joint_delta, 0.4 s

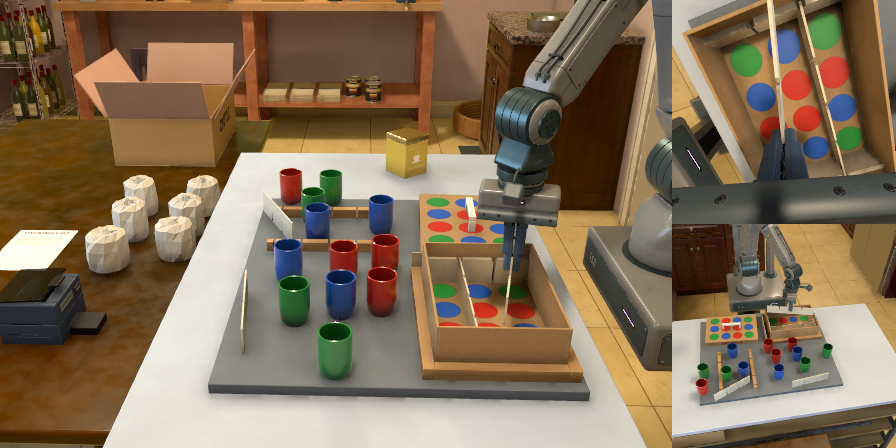R joints -5 10 27 125 -6 46 -40, 384 183 127, -1 0 -100, 97 -24 -1, 2. Torso joints 572. Base. Camera 612 1116 632, 3 -90 -43, -100 -4 0

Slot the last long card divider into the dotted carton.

R508522513511476472406501 B500500500
